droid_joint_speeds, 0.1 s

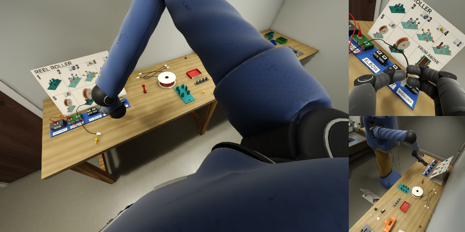R joints 106 9 -132 121 -53 -66 -115, 776 50 978, 86 18 -48, 42 -79 45, 0, tips 0 -13 159, 15 8 159, -15 10 161. Torso joints 755. Base. Camera 120 -40 1559, 50 -29 -82, -50 -87 0

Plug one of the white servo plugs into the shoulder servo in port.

[-0.38, 0.15, 0.19, -0.11, -0.58, -0.57, 0.60, 1.00, 0.000, 0.000, 0.000, 0.000, 0.000, 0.000, 0.000, 0.000, 0.000, 0.005, 0.000, 0.000, 0.00]
